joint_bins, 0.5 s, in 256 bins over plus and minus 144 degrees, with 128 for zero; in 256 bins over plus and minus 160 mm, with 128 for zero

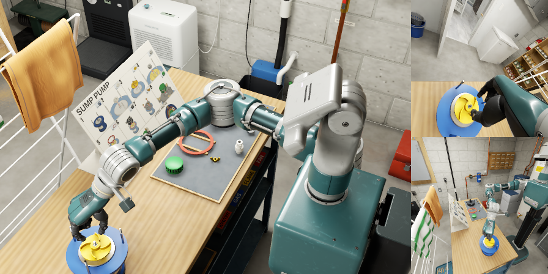R joints 83 19 -88 91 69 -55 24, 565 127 177, 1 0 -100, 62 79 1, 18, tips 15 23 124, 15 69 125, 7 43 74, -10 40 66, -22 39 59. Torso joints 757. Base. Camera -16 620 1194, 33 -64 -70, -89 -45 -1

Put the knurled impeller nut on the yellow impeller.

129 128 129 128 129 127 128 53 128 126 128 128 131 128 128 128 128 128 128 128 128 128 128 128 128 128 128
